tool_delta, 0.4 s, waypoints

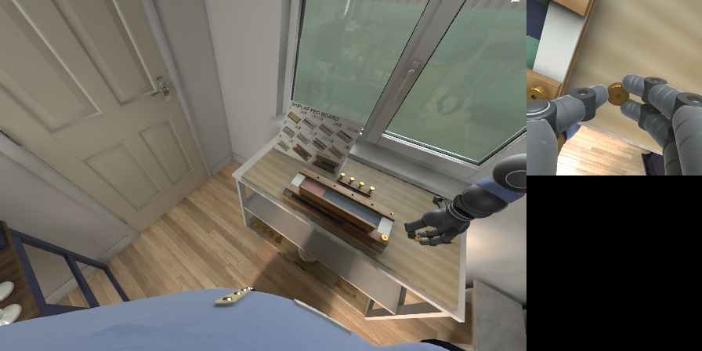R 583 662 255, 0 100 0, 96 0 -27, 13, tips 0 -18 176, 15 18 178, -15 18 177. Base. Camera 1514, 0 76 65, 100 1 0

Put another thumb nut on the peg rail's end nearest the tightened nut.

R590452500500500443487t500518492i500486495m500487495 B500500500
